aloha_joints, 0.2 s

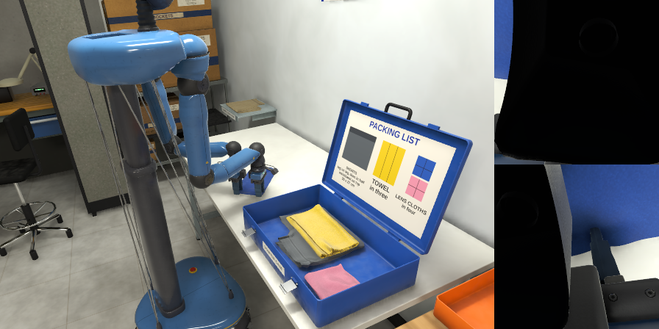R joints -10 -9 106 1 -94 -114, 377 -157 13, 3 2 -100, 82 57 4, 33. L joints -52 1 95 -2 -96 -3, 308 -69 13, 3 2 -100, -82 -57 -3, 33. Torso joints 737. Base. Camera -447 -1327 850, 49 76 -43, 82 -57 -7
[-0.913, 0.023, 1.651, -0.032, -1.671, -0.049, 0.35, -0.183, -0.165, 1.846, 0.013, -1.648, -1.997, 0.36, 0.737, 0.000, 0.000, 0.000]

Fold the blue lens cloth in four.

[-0.910, 0.022, 1.641, -0.031, -1.660, -0.052, 0.31, -0.182, -0.160, 1.830, 0.014, -1.645, -1.997, 0.31, 0.737, 0.000, 0.000, 0.000]
